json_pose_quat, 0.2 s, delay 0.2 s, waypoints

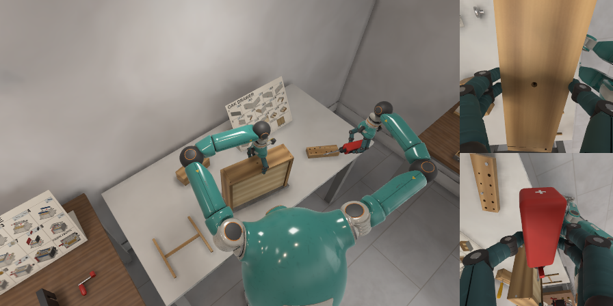R 460 -423 273, -5 27 -96, -98 -20 -1, 35, tips 0 -22 142, 12 30 147, -12 29 147. L 420 55 280, 0 0 -100, -94 -35 0, 87, tips 0 52 145, 12 -52 147, -12 -53 147. Base. Camera -337 269 1403, 60 -7 -80, -13 -99 -2
{"right": {"position": [0.460, -0.423, 0.273], "rotation": [0.090, -0.767, 0.626, 0.104], "gripper": 0.035, "thumb": [0.000, -0.022, 0.142], "index": [0.012, 0.030, 0.147], "middle": [-0.012, 0.029, 0.147]}, "left": {"position": [0.420, 0.055, 0.280], "rotation": [0.002, -0.823, 0.568, 0.001], "gripper": 0.087, "thumb": [0.000, 0.052, 0.145], "index": [0.012, -0.052, 0.147], "middle": [-0.012, -0.053, 0.147]}, "base": [0.000, 0.000, 0.000]}

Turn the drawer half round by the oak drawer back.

{"right": {"position": [0.459, -0.423, 0.274], "rotation": [0.092, -0.768, 0.626, 0.105], "gripper": 0.020, "thumb": [0.000, 0.017, 0.117], "index": [0.012, -0.009, 0.132], "middle": [-0.012, -0.009, 0.132]}, "left": {"position": [0.418, 0.054, 0.280], "rotation": [0.002, -0.888, 0.460, 0.001], "gripper": 0.072, "thumb": [0.000, 0.002, 0.132], "index": [0.012, -0.011, 0.140], "middle": [-0.012, -0.009, 0.140]}, "base": [0.001, 0.000, 0.000]}
